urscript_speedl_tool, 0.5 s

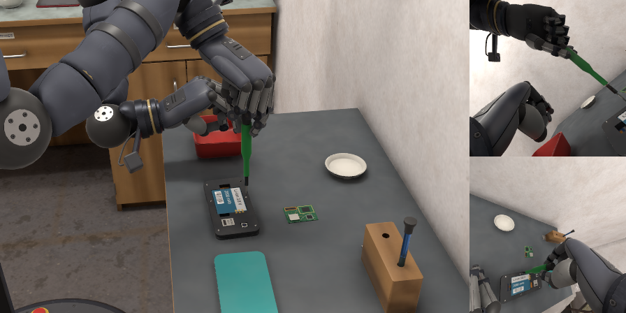R 14 467 780, -4 99 -14, 90 -3 -44, 3, tips 16 35 124, 16 59 125, 6 45 63, -10 43 56, -22 42 50. L 8 527 901, 83 49 25, -51 86 2, 0, tips 21 -44 80, 18 -48 125, 6 -43 74, -10 -40 67, -22 -39 60. Base. Camera 1489, 0 56 83, 100 1 0

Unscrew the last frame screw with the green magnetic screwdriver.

speedl(in_tool([0.001, -0.001, 0.008, 0.00, 0.00, 0.00]), a=5) # right
rq_move(255) # right
set_thumb([0.000, 0.000, 0.000]) # right
set_index([0.000, 0.000, 0.000]) # right
set_middle([0.000, 0.000, 0.000]) # right
set_ring([0.000, 0.000, 0.000]) # right
set_little([0.000, 0.000, 0.000]) # right
speedl(in_tool([0.000, 0.000, 0.000, 0.00, 0.00, 0.00]), a=5) # left
rq_move(255) # left
set_thumb([0.000, 0.000, 0.000]) # left
set_index([0.000, 0.000, 0.000]) # left
set_middle([0.000, 0.000, 0.000]) # left
set_ring([0.000, 0.000, 0.000]) # left
set_little([0.000, 0.000, 0.000]) # left
set_base([0.000, 0.000, 0.000])
